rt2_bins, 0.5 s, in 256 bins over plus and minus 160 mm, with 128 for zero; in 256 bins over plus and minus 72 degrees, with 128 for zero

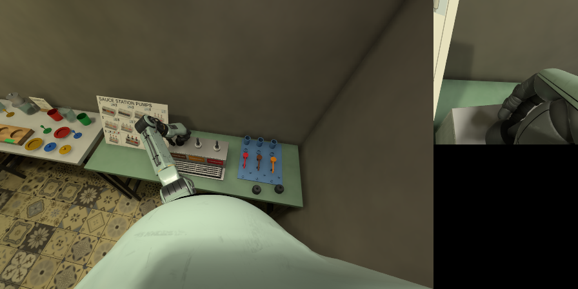R 696 116 139, -1 0 -100, 47 -88 0, 50, tips 20 22 149, 31 90 150, 8 91 150, -13 50 72. Base. Head -8 56. Camera 101 -9 945, 55 -8 -83, -14 -99 0

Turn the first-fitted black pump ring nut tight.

0 128 127 128 127 128 198 143 128 128 128 128 128 128 128 128 128 128 127 132 128 128 128 128 128
